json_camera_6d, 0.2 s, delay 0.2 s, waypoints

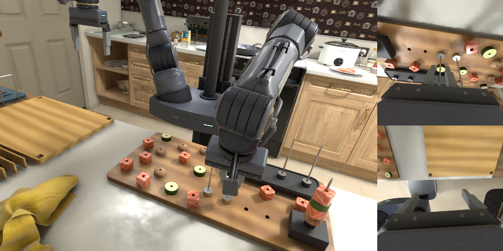R -324 -258 769, -9 88 47, -94 -24 26, 110. L 97 123 520, 6 64 77, -93 -24 27, 24. Base. Camera 421, 9 -88 -46
{"right": {"position": [-0.324, -0.258, 0.769], "rotation": [-0.342, 0.411, -0.845, -0.935, -0.237, 0.264], "gripper": 0.110}, "left": {"position": [0.097, 0.123, 0.520], "rotation": [-0.353, 0.732, -0.583, -0.934, -0.238, 0.267], "gripper": 0.024}, "base": [0.000, 0.000, 0.000]}

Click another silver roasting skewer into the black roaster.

{"right": {"position": [-0.324, -0.258, 0.768], "rotation": [-0.342, 0.410, -0.845, -0.935, -0.237, 0.263], "gripper": 0.110}, "left": {"position": [0.096, 0.131, 0.524], "rotation": [-0.353, 0.728, -0.588, -0.934, -0.237, 0.267], "gripper": 0.024}, "base": [0.000, 0.000, 0.000]}
